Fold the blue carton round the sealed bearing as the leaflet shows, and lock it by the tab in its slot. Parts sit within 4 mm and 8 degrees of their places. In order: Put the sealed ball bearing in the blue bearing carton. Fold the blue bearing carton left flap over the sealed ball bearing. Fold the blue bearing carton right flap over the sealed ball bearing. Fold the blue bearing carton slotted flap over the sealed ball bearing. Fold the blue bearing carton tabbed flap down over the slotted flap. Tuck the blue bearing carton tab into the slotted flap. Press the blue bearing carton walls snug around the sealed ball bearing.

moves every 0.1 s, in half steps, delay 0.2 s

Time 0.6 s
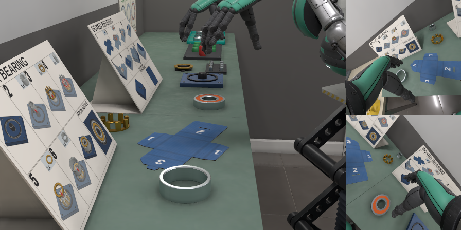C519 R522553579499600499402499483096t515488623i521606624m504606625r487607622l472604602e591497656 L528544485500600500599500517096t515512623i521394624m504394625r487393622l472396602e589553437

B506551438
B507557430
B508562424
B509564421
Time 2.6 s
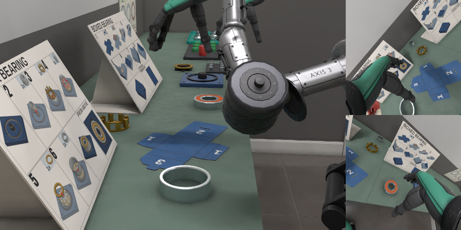C519 R546553571499600500407499536096t515488623i521606624m504606625r487607622l472604602e646497600 L503545487500600500593500463096t515512623i521394624m504394625r487393622l472396602e529553416

Rt500481487i500521485m500519487r500514491l499511492
Rt500482486i500515488m500518486r500515489l499515488
Rt499490491i500510490r500515488l498515486
Rt500496496m500506495r500511491
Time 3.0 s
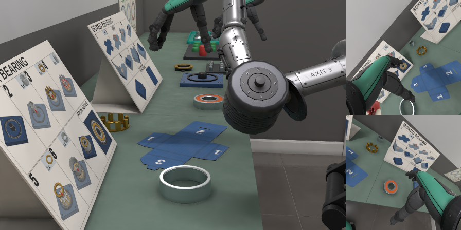C519 R546553572499600500407499536096t515469612i521624613m504625613r487620613l471614595e646497600 L503545487500600500593500463096t515512623i521394624m504394625r487393622l472396602e529553416

Rt500499498i500503497
Rl499504496
R496506500t500505505i500493506m500495505r500494505l501496504 L499502494
R488518503500502500500t500511509i500489509m500489509r500489509 L494510483500502500500e509494466
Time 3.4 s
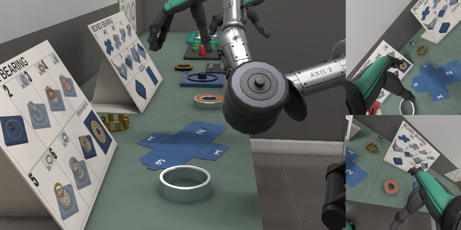C519 R546553572499600500407499536096t515464607i521629607m504630608r487631605l470622587e646497600 L503545487500600500593500463096t515512623i521394624m504394625r487393622l472396602e529553416

R472540508500504500500t500509507i500497502m500498501r500494505l501498502 L487524463e522486432
R455564511500508500500t500498499i500498501m500499501r500500501l500499501 L479540443500504500500e539486403
R441582515500510500500t500499499i500497502m500496503r500497502l500498501 L474552427500506500500e554498398
R438588517500510500500m500495504 L470556422502506499500
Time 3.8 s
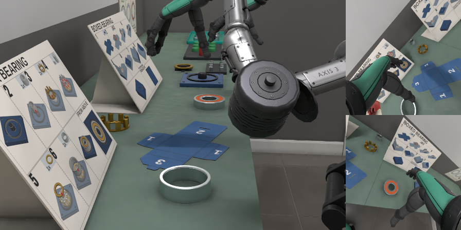C519 R541560573499600500408499538096t515472614i521623613m504625613r487623611l471618591e640495600 L500549481500600500593500462096t515512623i521394624m504394625r487393622l472396602e533552404

R439588519500510500500t500503502m500496503 L469556420502506499500
R442588517500510500500i500499501e414530502 L472556421500506500500
R450586514500510500500t500502502m500499501e425550511 L472554421500506500500e570486426
R464584510t500503502i500498501m500498501e442562517 L472554421500506500500
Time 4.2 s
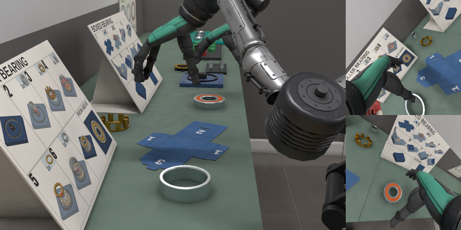C519 R528578577501600500410501544096t515473614i521619616m504620617r487620613l471615593e622495598 L494560465500600500591500458096t515512623i521394624m504394625r487393622l472396602e546552386

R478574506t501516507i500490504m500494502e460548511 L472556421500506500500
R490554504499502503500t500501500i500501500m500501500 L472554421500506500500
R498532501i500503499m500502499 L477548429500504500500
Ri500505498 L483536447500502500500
